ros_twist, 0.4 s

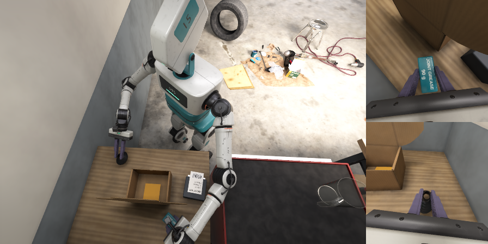R 558 -63 98, 64 41 -65, 53 -85 -1, 24. L 559 411 51, 4 -34 -94, -99 -11 0, 50. Base. Camera 468 437 1058, -32 -36 -88, -72 69 -3

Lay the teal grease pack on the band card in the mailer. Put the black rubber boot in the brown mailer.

right_twist: {linear: {x: -0.054, y: -0.070, z: 0.217}, angular: {x: -0.02, y: -0.01, z: -0.34}}
right_gripper: {position: 0.020}
left_twist: {linear: {x: -0.011, y: -0.001, z: 0.239}, angular: {x: -0.02, y: -0.01, z: 0.49}}
left_gripper: {position: 0.046}
cmd_vel: {linear: {x: 0.000, y: 0.000}, angular: {z: 0.000}}
